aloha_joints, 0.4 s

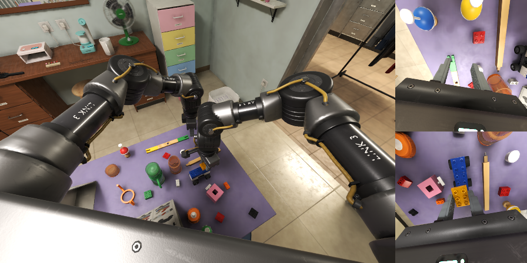R joints 86 -7 -114 93 -67 -5 -119, 419 25 127, 0 0 -100, 78 63 0, 31. L joints 86 4 -122 59 -59 12 73, 608 123 108, 0 0 -100, -98 -22 0, 46. Torso joints 816. Base. Camera 124 12 750, 60 10 -80, 16 -99 0
[1.496, 0.067, -2.136, 1.037, -1.035, 0.211, 1.269, 0.42, 1.495, -0.116, -1.991, 1.627, -1.161, -0.095, -2.082, 0.28, 0.816, 0.000, 0.000, 0.000]

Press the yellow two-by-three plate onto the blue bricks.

[1.496, 0.068, -2.136, 1.038, -1.035, 0.211, 1.270, 0.42, 1.454, -0.205, -1.993, 1.554, -1.171, -0.107, -2.006, 0.00, 0.816, 0.000, 0.000, -0.001]
